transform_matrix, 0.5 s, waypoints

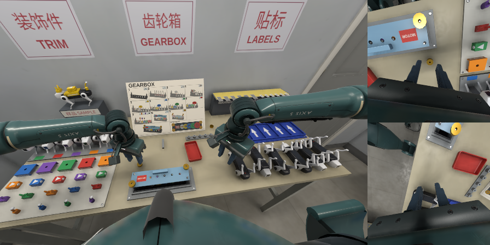R 340 -200 141, 0 0 -100, 85 53 0, 31. L 415 150 83, 0 1 -100, 39 92 1, 37. Base. Head -8 42. Camera 112 -12 539, 74 -10 -67, -14 -99 0
right matrix: -0.533 0.846 -0.004 0.340 0.846 0.533 -0.002 -0.200 0.000 -0.005 -1.000 0.141; gripper: 0.031
left matrix: -0.920 0.391 0.001 0.415 0.391 0.920 0.006 0.150 0.002 0.006 -1.000 0.083; gripper: 0.037
base: 0.000 0.000 0.000
head: -0.139 0.731

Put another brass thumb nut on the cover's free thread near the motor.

right matrix: -0.533 0.846 -0.004 0.341 0.846 0.533 -0.002 -0.200 0.000 -0.004 -1.000 0.142
left matrix: -1.000 0.008 0.002 0.423 0.008 1.000 0.004 0.150 -0.002 0.004 -1.000 0.054
head: -0.140 0.729
